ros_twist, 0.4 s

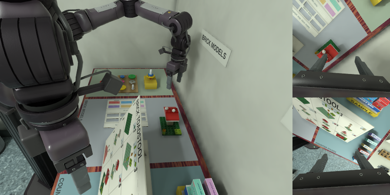R 516 -201 360, 0 0 -100, 91 -42 1, 80. L 509 415 203, 0 0 -100, 24 97 0, 80. Base. Camera 699 -300 642, -34 73 -59, 89 45 4

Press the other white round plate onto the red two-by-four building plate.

finished: true
